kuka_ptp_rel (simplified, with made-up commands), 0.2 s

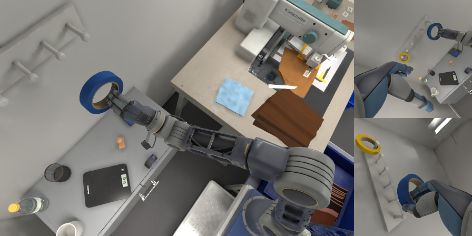R joints 13 24 21 104 -13 -63 -25, 850 -54 1388, 99 -2 -11, 10 42 90, 10, tips 13 24 104, 18 47 105, 3 46 105, -10 51 102. L joints 10 8 -9 34 13 103 -12, 568 197 1589, 0 0 -100, -100 0 0, 81, tips 13 10 103, 18 -89 104, 3 -89 105, -11 -90 102. Torso joints 622. Camera 605 51 1895, 14 -32 -94, -78 -61 9

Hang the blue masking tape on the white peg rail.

R: PTP_REL {A1 -0.21, A2 1.32, A3 -0.16, A4 -2.11, A5 -0.41, A6 0.85, A7 0.10}
R: GRIP(0.0)
R: SET_thumb({thumb_x -1.7, thumb_y -5.7, thumb_z 2.2})
R: SET_index({index_x 0.4, index_y 2.4, index_z 1.4})
R: SET_middle({middle_x -0.1, middle_y 2.5, middle_z 1.6})
